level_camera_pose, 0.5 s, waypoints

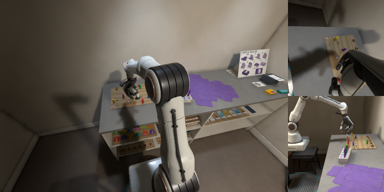R -69 609 598, 43 87 -22, -65 47 59, 18, tips 25 39 155, 24 94 157, 9 61 105, -14 57 94, -30 56 84. Base. Camera 1519, 0 69 72, 100 0 0
R483652400543587478435547559018t500500500i500500500m500500500r500500500l500500500 B500500500

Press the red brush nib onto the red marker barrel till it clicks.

R458663405500600501410500544018m500500499r500501499
